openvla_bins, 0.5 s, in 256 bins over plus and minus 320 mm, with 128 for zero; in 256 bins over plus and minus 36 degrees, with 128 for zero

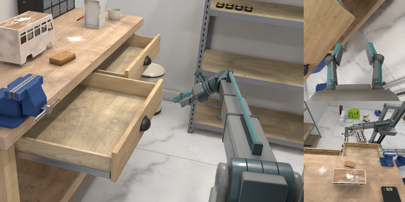R 127 4 1772, -82 41 41, 55 31 78, 53. Base. Camera 1551, 7 -89 -46

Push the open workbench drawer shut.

128 128 128 128 128 128 142 127 73 128
